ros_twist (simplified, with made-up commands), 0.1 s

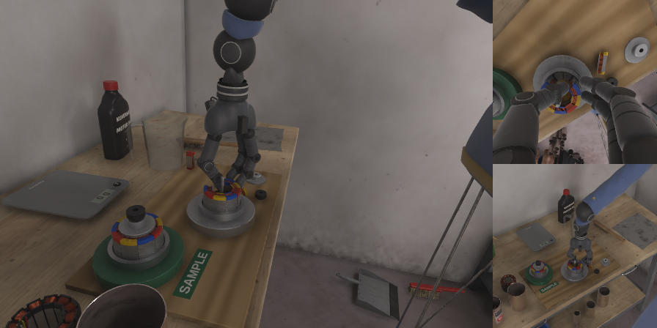R 666 32 93, 1 -3 -100, -62 -78 1, 19, tips 0 -22 177, 15 17 178, -15 22 178. Camera 494 572 399, 21 -88 -43, -96 -27 7

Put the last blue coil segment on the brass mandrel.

twist: {linear: {x: 0.003, y: 0.001, z: -0.012}, angular: {x: 0.00, y: 0.00, z: 0.00}}
gripper: {position: 0.015}
thumb: {thumb_x: 0.000, thumb_y: 0.000, thumb_z: 0.000}
index: {index_x: 0.000, index_y: 0.000, index_z: 0.000}
middle: {middle_x: 0.000, middle_y: -0.014, middle_z: -0.001}
